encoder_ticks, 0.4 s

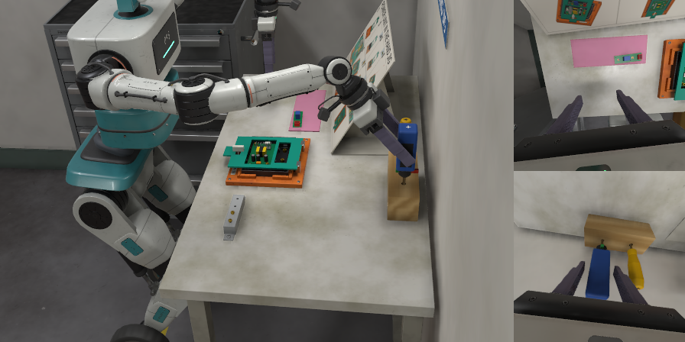R joints 99 29 -97 57 -102 57 -147, 766 -252 164, 64 1 -77, -1 100 0, 70. L joints 134 54 -126 122 -68 79 63, 372 244 128, 0 0 -100, 10 -100 0, 82. Torso joints 286. Base. Camera 699 -1531 1000, -18 80 -57, 98 17 -7
3173,2381,945,2700,884,2699,376,70,3571,2667,612,3433,1270,2948,2763,82,286,0,0,2048

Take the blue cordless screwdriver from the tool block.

3149,2353,947,2643,888,2676,351,70,3571,2667,612,3434,1270,2948,2763,82,286,0,0,2048
